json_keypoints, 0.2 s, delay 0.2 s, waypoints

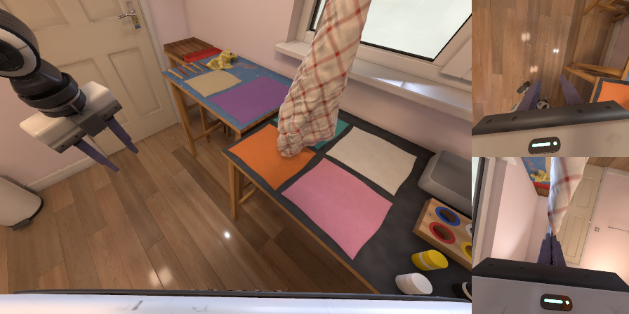R 615 -212 1422, 77 59 -26, -62 78 -8, 2. L 410 285 977, 13 0 -99, 86 -50 11, 50. Base. Camera 146 1 1303, 63 1 -77, 1 -100 0
{"right": {"points": [523.5, -282.8, 1452.8, 622.4, -220.9, 1422.7, 608.5, -203.6, 1420.9]}, "left": {"points": [393.9, 285.0, 1095.9, 440.1, 267.9, 980.9, 379.8, 302.9, 972.9]}, "base": [0.0, 0.0, 0.000]}

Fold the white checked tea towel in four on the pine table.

{"right": {"points": [523.3, -282.4, 1452.1, 621.7, -219.9, 1421.9, 609.3, -204.3, 1420.3]}, "left": {"points": [393.4, 285.1, 1095.8, 440.0, 267.9, 981.1, 379.8, 302.9, 972.8]}, "base": [-0.3, 0.0, 0.000]}
